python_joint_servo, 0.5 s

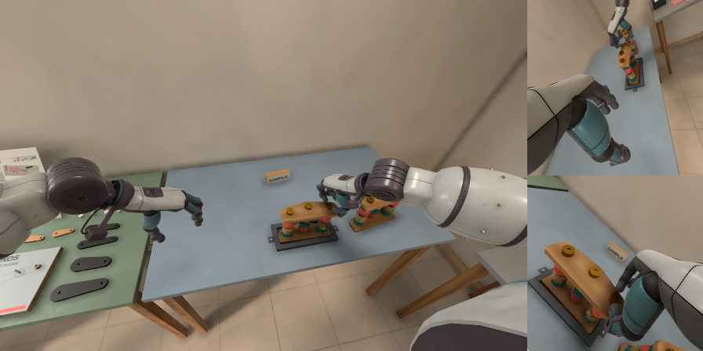R joints 8 77 -16 130 43 -54 40, 502 -365 948, 0 -2 -100, 98 20 -1, 14, tips 24 34 132, 26 82 135, 9 56 79. L joints 85 63 -86 128 81 -49 -6, 499 118 1029, 0 0 -100, -34 94 0, 79, tips 22 -8 153, 34 -107 155, 9 -108 155. Torso joints 545. Camera 137 -23 1528, 69 -19 -70, -27 -96 0
right.servo_j([0.140, 1.338, -0.282, 2.262, 0.757, -0.936, 0.692])
right.gripper.move(0.014)
right.move_thumb(0.024, 0.034, 0.132)
right.move_index(0.026, 0.082, 0.135)
right.move_middle(0.009, 0.056, 0.079)
left.servo_j([1.491, 1.094, -1.502, 2.231, 1.417, -0.858, -0.105])
left.gripper.move(0.079)
left.move_thumb(0.022, -0.008, 0.153)
left.move_index(0.034, -0.107, 0.155)
left.move_middle(0.009, -0.108, 0.155)
torso.move(0.545)

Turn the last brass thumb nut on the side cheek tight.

right.servo_j([0.301, 1.380, -0.403, 2.092, 1.443, -0.782, -0.326])
right.gripper.move(0.015)
right.move_thumb(0.024, 0.033, 0.133)
right.move_middle(0.009, 0.056, 0.089)
left.servo_j([1.492, 1.094, -1.502, 2.230, 1.418, -0.858, -0.106])
left.move_index(0.034, -0.108, 0.155)
